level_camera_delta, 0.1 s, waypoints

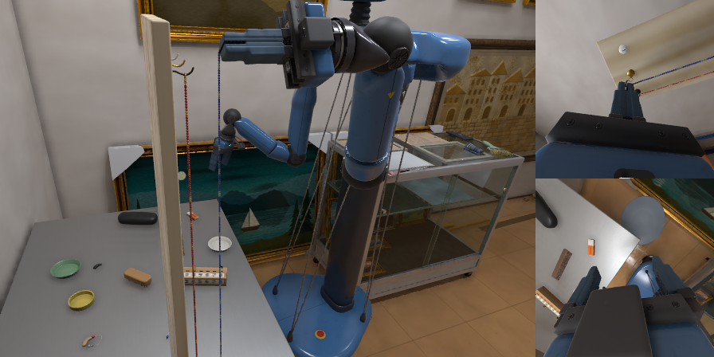R -179 624 1392, -25 97 -1, 41 12 90, 94. L -41 42 440, -93 4 -35, 21 86 -46, 2. Camera 823, 3 44 90, 100 -6 0

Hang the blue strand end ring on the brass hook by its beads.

R500500501 L484500484499501501503
